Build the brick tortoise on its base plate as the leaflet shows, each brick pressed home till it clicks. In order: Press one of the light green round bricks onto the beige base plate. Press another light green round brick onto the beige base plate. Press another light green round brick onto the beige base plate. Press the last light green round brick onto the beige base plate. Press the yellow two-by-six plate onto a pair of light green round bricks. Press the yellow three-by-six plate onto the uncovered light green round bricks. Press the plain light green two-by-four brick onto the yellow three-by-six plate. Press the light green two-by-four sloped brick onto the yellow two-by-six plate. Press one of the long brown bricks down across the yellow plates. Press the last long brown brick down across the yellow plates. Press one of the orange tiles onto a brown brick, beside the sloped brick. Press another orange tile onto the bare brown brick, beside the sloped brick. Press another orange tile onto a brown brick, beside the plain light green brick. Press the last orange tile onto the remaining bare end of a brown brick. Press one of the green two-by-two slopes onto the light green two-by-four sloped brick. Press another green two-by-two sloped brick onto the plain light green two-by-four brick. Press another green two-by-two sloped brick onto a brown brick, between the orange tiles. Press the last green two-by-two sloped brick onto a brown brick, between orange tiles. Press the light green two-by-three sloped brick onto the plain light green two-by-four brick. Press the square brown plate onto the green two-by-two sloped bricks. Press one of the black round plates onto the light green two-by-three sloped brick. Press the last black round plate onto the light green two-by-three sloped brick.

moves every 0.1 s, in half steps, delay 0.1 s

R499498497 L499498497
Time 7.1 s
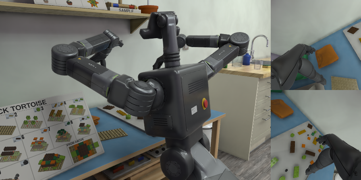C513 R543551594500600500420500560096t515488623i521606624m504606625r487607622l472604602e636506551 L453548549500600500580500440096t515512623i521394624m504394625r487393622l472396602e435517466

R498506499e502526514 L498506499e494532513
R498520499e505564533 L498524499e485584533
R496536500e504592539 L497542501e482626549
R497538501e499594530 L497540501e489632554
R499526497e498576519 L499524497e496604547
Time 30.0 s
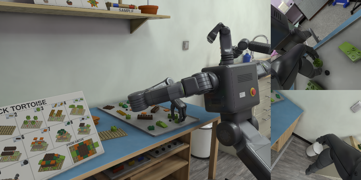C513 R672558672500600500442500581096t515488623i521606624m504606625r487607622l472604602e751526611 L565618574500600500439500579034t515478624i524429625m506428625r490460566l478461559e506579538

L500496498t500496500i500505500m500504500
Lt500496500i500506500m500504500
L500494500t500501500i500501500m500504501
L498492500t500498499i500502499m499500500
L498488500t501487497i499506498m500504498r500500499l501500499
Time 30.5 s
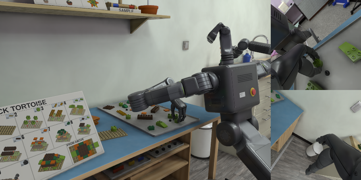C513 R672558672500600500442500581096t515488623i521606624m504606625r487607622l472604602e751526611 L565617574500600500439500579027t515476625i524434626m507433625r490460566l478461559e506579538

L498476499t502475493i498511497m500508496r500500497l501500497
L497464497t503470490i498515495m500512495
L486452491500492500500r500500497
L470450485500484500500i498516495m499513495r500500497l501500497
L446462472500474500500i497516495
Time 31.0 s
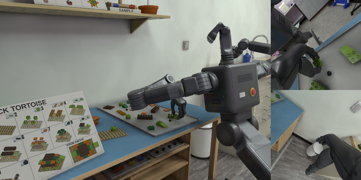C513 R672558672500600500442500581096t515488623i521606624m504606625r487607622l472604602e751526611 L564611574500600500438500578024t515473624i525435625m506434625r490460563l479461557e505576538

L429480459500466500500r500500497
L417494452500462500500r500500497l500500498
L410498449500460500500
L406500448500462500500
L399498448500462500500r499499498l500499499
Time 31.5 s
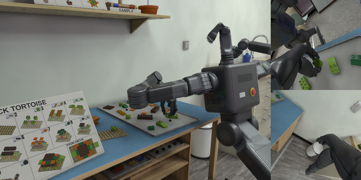C513 R672558672500600500442500581096t515488623i521606624m504606625r487607622l472604602e751526611 L547606564500600500419500558023t515473624i525435625m506434625r491460559l479461553e506566511

L397498444499464502500
L397498444499464502500
L398500444500468502500r500499499l500499499
L397500446500472500500
L397500446498476500500
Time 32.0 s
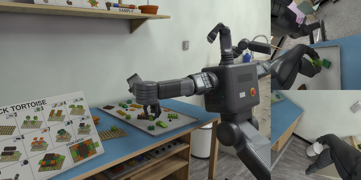C513 R672558672500600500442500581096t515488623i521606624m504606625r487607622l472604602e751526611 L520606549500600500404500528023t515473624i525435626m506434625r490459557l478459552e516552486

L397498446498478500500r500498499l500499499
L397498444499480502500
L399500446500482502500
L399502448500486502500
L407506452498490500500
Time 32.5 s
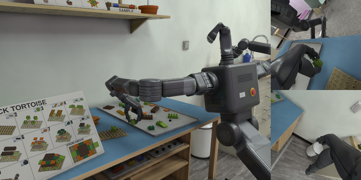C513 R672558672500600500442500581096t515488623i521606624m504606625r487607622l472604602e751526611 L497606537500600500401500512023t515473624i525435626m506434625r490457556l478458551e518551484

L423518463498494500500
L445530474498496500500
L470536486
L489534496
L500520502
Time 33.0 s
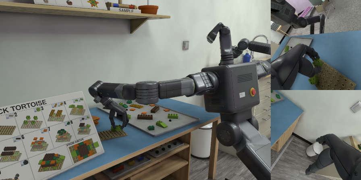C513 R672558672500600500442500581096t515488623i521606624m504606625r487607622l472604602e751526611 L480611528501600500400501506023t515473624i525435626m506434625r490457556l478458551e514554489

hold
hold
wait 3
L501498504
L501498506
hold
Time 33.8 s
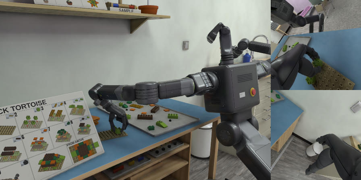C513 R672558672500600500442500581096t515488623i521606624m504606625r487607622l472604602e751526611 L480614528500600500400500506023t515473624i525435626m506434625r490457556l478458551e514555489

hold
hold
L500504498
L499508496
L500510498
L498506500500498502500
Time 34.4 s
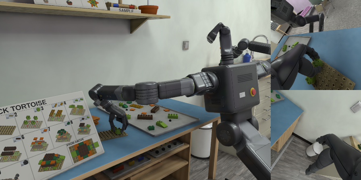C513 R672558672500600500442500581096t515488623i521606624m504606625r487607622l472604602e751526611 L480615528500600500400500506023t515473624i525435626m506434625r490457556l478458551e514555489

L500504502
L500504500
L502506501
L500510502
L500512502
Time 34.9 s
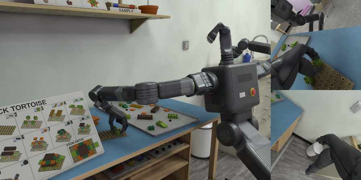C513 R672558672500600500442500581096t515488623i521606624m504606625r487607622l472604602e751526611 L479616528500600500400500505023t515473624i525435626m506434625r490457556l478458551e514555489

L500514500
L500518500
L500520502
L500518502
hold
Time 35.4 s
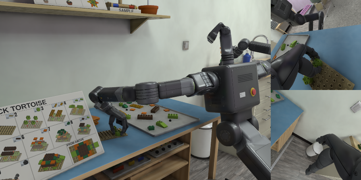C513 R672558672500600500442500581096t515488623i521606624m504606625r487607622l472604602e751526611 L480618528499600500400499505023t515473624i524436625m506435624r490457556l478458551e514555489

L500516502500502498500
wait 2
L500508500t501485496i499507498m500506498
L500502500t499500500i500501500m500501500
L498498500t500501500i500499500m500499500
L499496502t500501500i500498500m500498500
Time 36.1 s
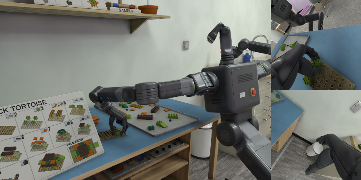C513 R672558672500600500442500581096t515488623i521606624m504606625r487607622l472604602e751526611 L480618528500600500400500506025t515475624i525435626m505435624r490457556l478458551e514555489

L500494502t500501500i500498500m500498500
L500488502t500502500i500497500m500497500
L500472500t500508500i499490500m500491501r500502504l500501503
L505456503500498500500t500507500
L525452521500490500500t500505500m501494501r500502507l501502506
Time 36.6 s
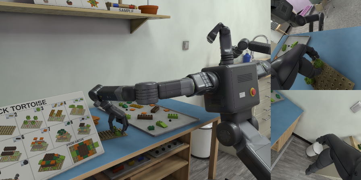C513 R672558672500600500442500581096t515488623i521606624m504606625r487607622l472604602e751526611 L479614528500600500400500506037t515480624i524428626m505428625r490458558l478459552e514555489

L549458544500482500500t500501500m501498500l501501503
L567472566500472500500
L575486581500464500500r500500502l500500502
L569496593500460498500r500500502
L558500597500460498500r500500502
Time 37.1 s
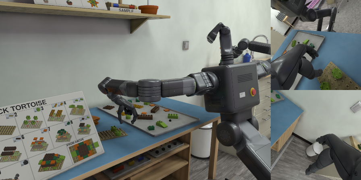C513 R672558672500600500442500581096t515488623i521606624m504606625r487607622l472604602e751526611 L493607541499600500401499485044t515483624i524424626m506424625r490459564l478460557e517551485

L541500603502460500500r500500502l500500502
L527500607502458500500
L509498609502458500500
L497500610502458500500e471530550
L480500609502460500500e471528558
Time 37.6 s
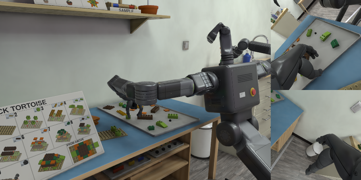C513 R672558672500600500442500581096t515488623i521606624m504606625r487607622l472604602e751526611 L500607566500600499412500453044t515483624i524424626m506424625r490459566l478460559e513556491

L469498606502462500500e470528567
L464502593500468500500e475524561
L464506576500474502500
L471512552500482502500
L481516531500488502500
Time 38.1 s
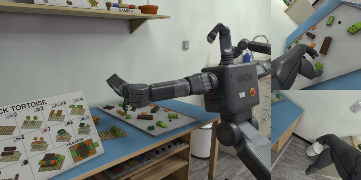C513 R672558672500600500442500581096t515488623i521606624m504606625r487607622l472604602e750526611 L493608589500600499428500430044t515483624i524424626m506424625r490459566l478460559e507562505

L491512514
hold
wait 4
L500498498
hold
hold
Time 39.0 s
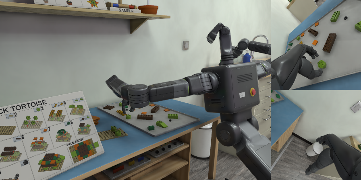C513 R672558672500600500442500581096t515488623i521606624m504606625r487607622l472604602e751526611 L491610592500600500431500428044t515483624i524424626m506424625r490459566l478460559e506564509

hold
L502516500
L502532500502498500500
L502538500
L500528500t500497500i500503500m500503500
L500518500t500495500i500506500m500505500
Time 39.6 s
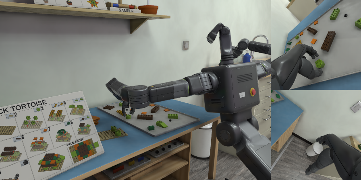C513 R672558672500600500442500581096t515488623i521606624m504606625r487607622l472604602e750526611 L491615591500600500431500427044t515483624i524424626m506424625r490459566l478460559e506565508

L500508500t500495500
L500504500t500495500i500506500m500505500
Lt500496500i500506500m500505500
Lt500496500i500506500m500505500
L502496500t500496500i500506500m500505500
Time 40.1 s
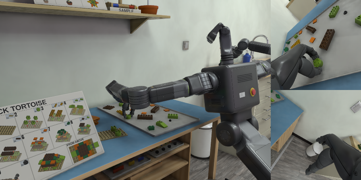C513 R672558672500600500442500581096t515488623i521606624m504606625r487607622l472604602e751526611 L491618591500600500431500427031t515477624i524432626m506431625r490459566l478460559e506565508

Lt500501500i500501500m500505500
L500494500t500499500i500502500m500501500
L500492500t501488497i499506498m500504498r500500499l501500499
L500488500t502476493i498512496m499507496r500500497l501500498
L502474500m499508497
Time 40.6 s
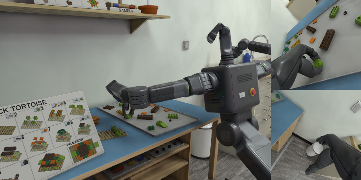C513 R672558672500600500442500581096t515488623i521606624m504606625r487607622l472604602e751526611 L491617591500600500431500427027t515477625i524435626m506435625r490459566l478460559e506565508

L500462498500498500500m500509497r500500497l501500497
L494450485500492500500i498512497m500509497r500500497
L488448468500484500500t502479494l500500498
L481462445500474500500t502478494i498513496m500510496r500500497l500500498
L475480430500466500500l500500498
